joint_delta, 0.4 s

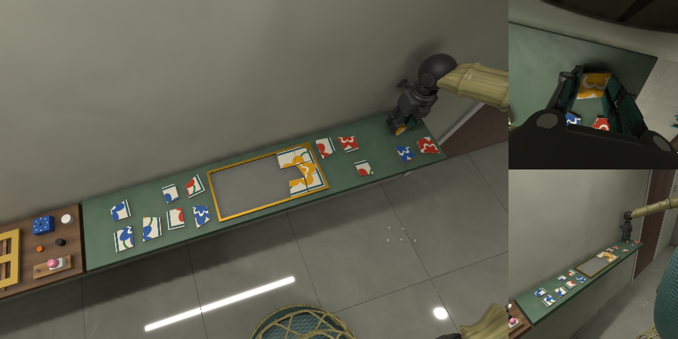R joints 158 61 7 104 113 69 -152, 638 -573 22, -1 0 -100, -18 -98 0, 43. Torso joints 506. Base. Camera 320 42 856, 39 -13 -91, -39 -92 -4

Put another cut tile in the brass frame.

R504499501499503505499495 B500500500
